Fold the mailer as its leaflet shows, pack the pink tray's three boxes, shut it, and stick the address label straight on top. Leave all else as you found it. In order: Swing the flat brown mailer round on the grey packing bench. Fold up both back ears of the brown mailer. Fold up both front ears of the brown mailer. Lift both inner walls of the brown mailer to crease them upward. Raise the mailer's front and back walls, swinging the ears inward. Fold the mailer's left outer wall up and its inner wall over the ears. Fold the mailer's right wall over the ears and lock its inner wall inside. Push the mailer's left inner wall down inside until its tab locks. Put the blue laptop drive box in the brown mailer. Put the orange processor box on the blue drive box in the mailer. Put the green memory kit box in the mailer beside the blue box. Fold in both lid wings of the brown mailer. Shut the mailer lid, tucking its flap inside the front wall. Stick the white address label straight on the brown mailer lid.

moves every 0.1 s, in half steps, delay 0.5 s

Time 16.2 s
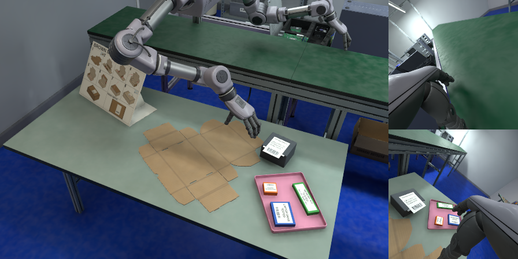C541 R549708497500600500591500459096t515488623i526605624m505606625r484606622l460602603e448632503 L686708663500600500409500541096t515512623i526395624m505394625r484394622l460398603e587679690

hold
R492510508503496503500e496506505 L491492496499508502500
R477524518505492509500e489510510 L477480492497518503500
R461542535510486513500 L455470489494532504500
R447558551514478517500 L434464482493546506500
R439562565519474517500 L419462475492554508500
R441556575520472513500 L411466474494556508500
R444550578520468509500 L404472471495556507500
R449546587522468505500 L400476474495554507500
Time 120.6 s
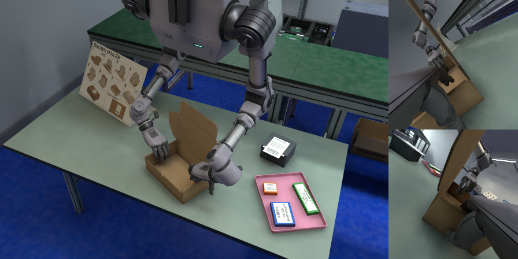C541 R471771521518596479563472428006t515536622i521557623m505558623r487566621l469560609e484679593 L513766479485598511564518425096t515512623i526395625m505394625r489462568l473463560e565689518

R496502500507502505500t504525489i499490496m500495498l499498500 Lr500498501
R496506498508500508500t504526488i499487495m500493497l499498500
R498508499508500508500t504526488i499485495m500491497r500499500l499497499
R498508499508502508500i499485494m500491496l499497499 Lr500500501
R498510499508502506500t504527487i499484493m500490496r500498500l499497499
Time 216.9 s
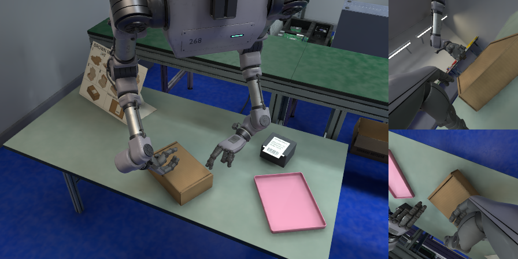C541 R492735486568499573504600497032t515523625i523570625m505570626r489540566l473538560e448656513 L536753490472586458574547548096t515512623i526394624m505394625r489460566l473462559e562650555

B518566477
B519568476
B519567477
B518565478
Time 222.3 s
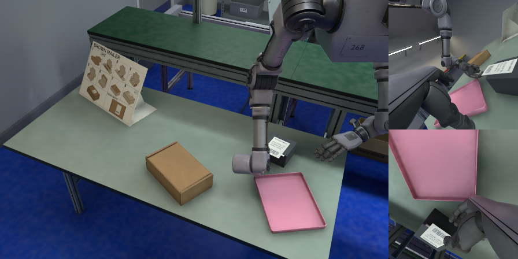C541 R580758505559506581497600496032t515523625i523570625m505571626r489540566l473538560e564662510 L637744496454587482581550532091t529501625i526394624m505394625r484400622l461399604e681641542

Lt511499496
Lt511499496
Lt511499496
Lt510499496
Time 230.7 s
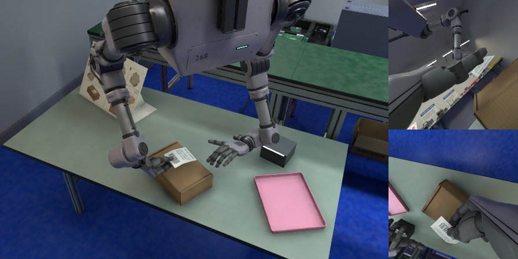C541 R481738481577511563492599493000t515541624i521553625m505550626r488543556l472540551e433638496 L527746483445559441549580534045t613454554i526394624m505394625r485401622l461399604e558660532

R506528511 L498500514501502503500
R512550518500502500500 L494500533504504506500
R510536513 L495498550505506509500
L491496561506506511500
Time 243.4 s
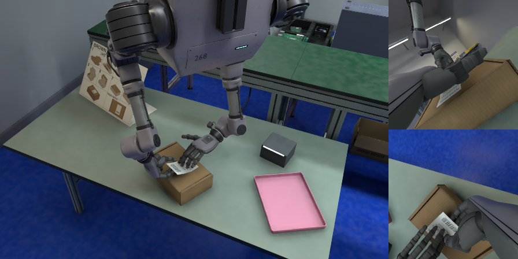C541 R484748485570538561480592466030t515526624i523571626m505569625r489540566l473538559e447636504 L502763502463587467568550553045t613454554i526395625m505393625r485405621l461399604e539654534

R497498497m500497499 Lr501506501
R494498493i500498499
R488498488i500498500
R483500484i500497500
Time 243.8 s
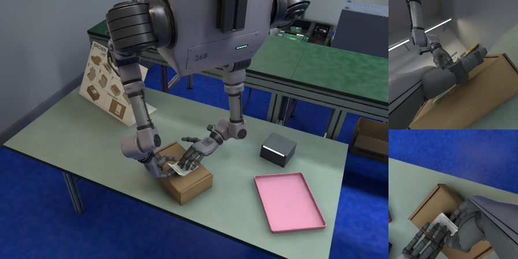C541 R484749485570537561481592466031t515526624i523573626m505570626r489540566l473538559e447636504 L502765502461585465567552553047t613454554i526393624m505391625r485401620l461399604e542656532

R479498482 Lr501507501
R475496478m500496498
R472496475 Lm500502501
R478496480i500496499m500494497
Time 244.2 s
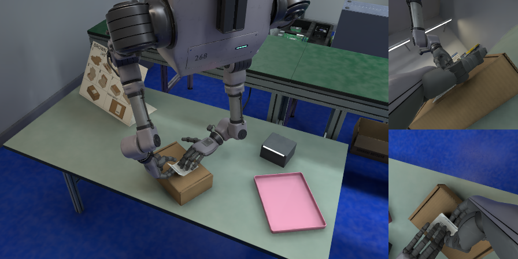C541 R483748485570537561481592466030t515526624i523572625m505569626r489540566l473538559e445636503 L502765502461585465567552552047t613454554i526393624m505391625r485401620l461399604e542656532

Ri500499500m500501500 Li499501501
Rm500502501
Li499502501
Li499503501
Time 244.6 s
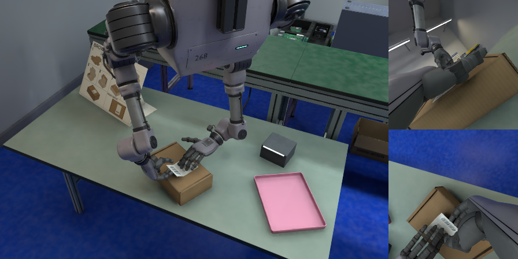C541 R480748482570537561481592466029t515526624i523570625m505569626r489540566l473538559e440636501 L502765502461585465567552552047t613454554i526393624m505391625r484401620l461399604e542656532

Li499503501
R500502500 Li499503501r501508502
R501502503 Li499502501r501508502
Li499502501
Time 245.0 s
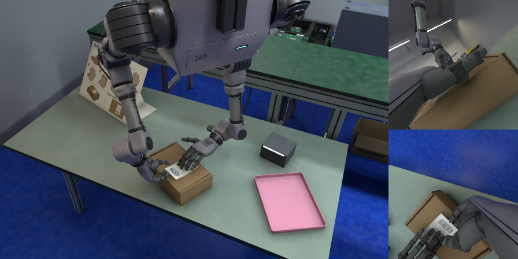C541 R478748480570537561481592466028t515526624i522568625m505568625r489540566l473538559e440636501 L502765502461585465567552552048t613454554i526392623m505391625r484401620l461399604e542656532

Li499502501
Li499503501m500502500r501508501
Li499503501
R491496492 L500500500i499503501r501508501
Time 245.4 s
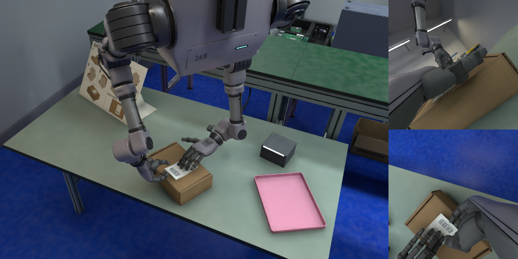C541 R478748480570538561480592466028t515526624i522568625m505568625r489540566l473538559e440636501 L502765502461585465567552552047t613454554i526392624m505391625r484401620l461399604e542656532

R475488478 L503480499i499503501
R458480466 L492468492i499502501m500503501r501506501
R452474461 L476470481502500501500r500498500
R445468456 L463484471498500504500
R441462455 L460504467497500503500
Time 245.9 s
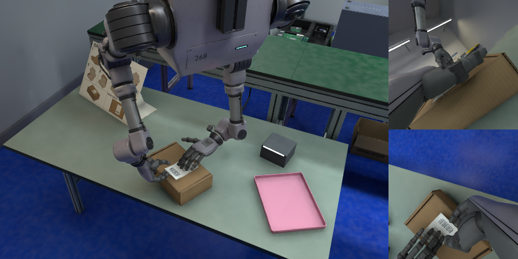C541 R478748480570538560481592466028t515526624i522568625m505568625r489540566l473538559e439636501 L502764501462585465568552552047t613454554i526392623m505391625r485402620l461399604e541656532

R456468465 L469520476
R481484483 L484530486499500502500
L499532497
L505528502
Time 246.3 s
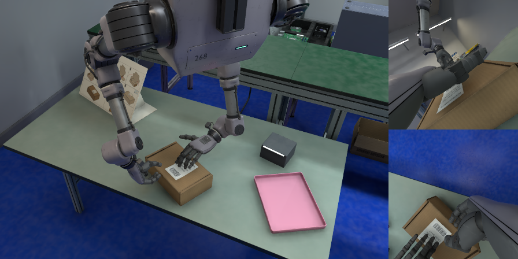C541 R467742472570538561480592466028t515526624i522568625m505568625r489540566l473538559e426633496 L498759498461586466568552553045t613454554i526394624m505394625r485405621l461399604e534651535

L501518503
Lr500504501
L500510500r501506502
hold
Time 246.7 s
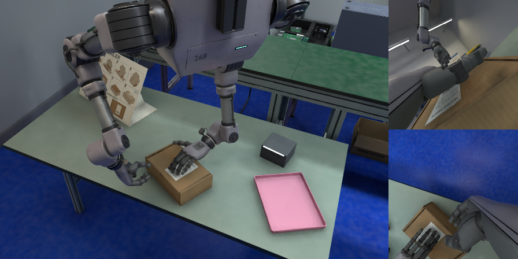C541 R462738467570538561480592466028t515526624i522568625m505568625r489540566l473538559e417629492 L493765494460585465567553552045t613454554i526394624m505394625r485403621l461399604e536657527

L500500500r501506501
R498500499 L502484501
L508466506
L517454512503500497500r500500501
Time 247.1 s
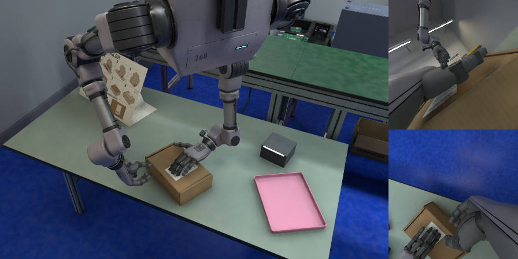C541 R462738467570538561480592466028t515526624i522568625m505568625r489540566l473538559e417629492 L494766495459584464566555551048t613454554i526392623m505391625r484400620l461399604e539659525

L532448523504500495500r500499500
L553448534505500493500
L564454539505500493500
L562458538502498495500
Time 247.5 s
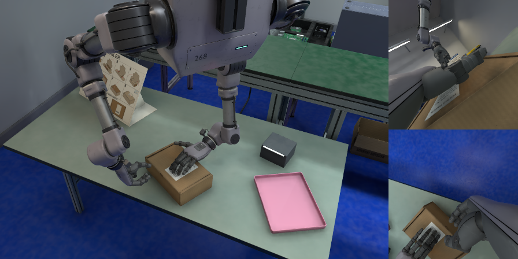C541 R461738467570538561480592466028t515526624i522568625m505568625r489540566l473538559e417629492 L494763495460584465567554552045t613454554i526394624m505394625r485405621l461399604e537657528

L543470526502498496500
L519488513
hold
hold
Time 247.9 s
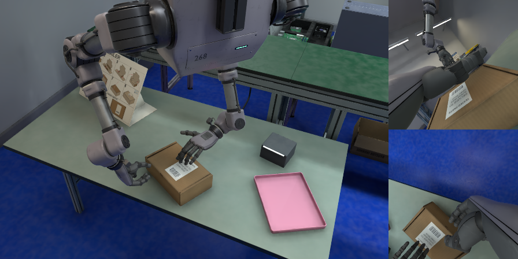C541 R461738467570537561481592466028t515526624i522568625m505568625r489540566l473538559e417629492 L505751502463587469569548553045t613454554i526394624m505394625r485404621l461399604e534643545

hold
hold
hold
hold
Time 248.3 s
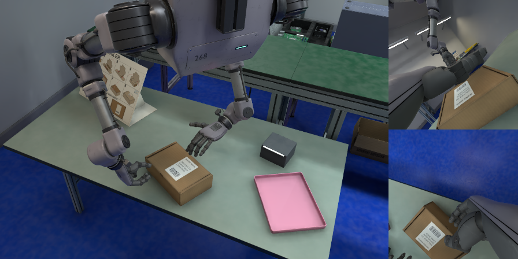C541 R461738467570538561480592466028t515526624i522568625m505568625r489540566l473538559e417629492 L511747505465588469570547554045t613454554i526394624m505394625r485404621l461399604e537639550

hold
hold
hold
hold
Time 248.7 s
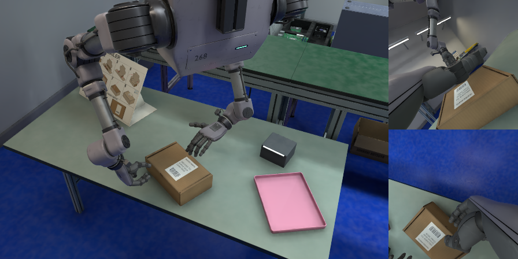C541 R461738467570538561480592466028t515526624i522568625m505568625r489540566l473538559e417629492 L510747505465588469570547554045t613454554i526394624m505394625r485404621l461399604e537639550

hold
hold
hold
hold
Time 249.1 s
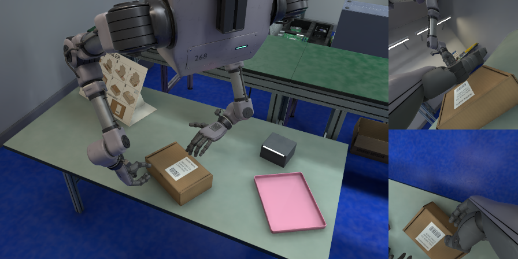C541 R461738467570538561480592466028t515526624i522568625m505568625r489540566l473538559e417629492 L510747505465588469570547554045t613454554i526394624m505394625r485404621l461399604e537639550

done
